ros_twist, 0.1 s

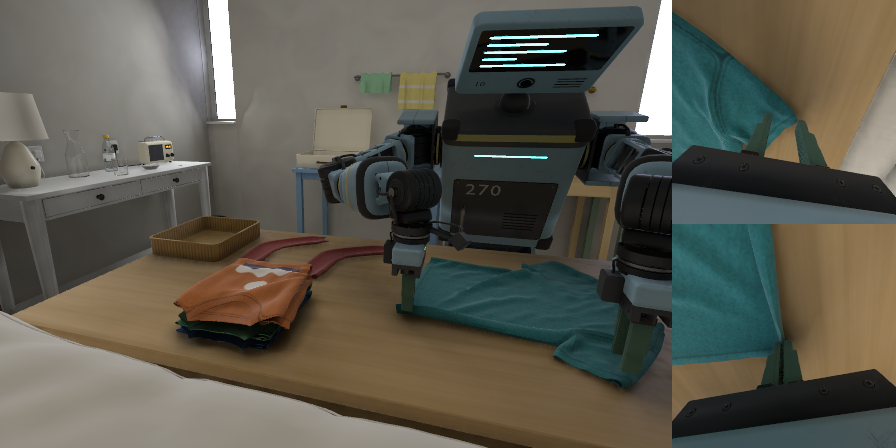R 613 -192 28, 0 0 -100, 100 0 0, 2. L 704 114 42, 2 -1 -100, 100 -8 2, 34. Base. Camera 1251 -126 354, -92 -29 -27, -30 95 0

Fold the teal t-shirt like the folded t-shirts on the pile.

right_twist: {linear: {x: 0.000, y: 0.000, z: 0.000}, angular: {x: 0.00, y: 0.00, z: 0.00}}
right_gripper: {position: 0.003}
left_twist: {linear: {x: 0.012, y: -0.009, z: -0.008}, angular: {x: 0.00, y: 0.00, z: 0.00}}
left_gripper: {position: 0.034}
cmd_vel: {linear: {x: 0.000, y: 0.000}, angular: {z: 0.00}}
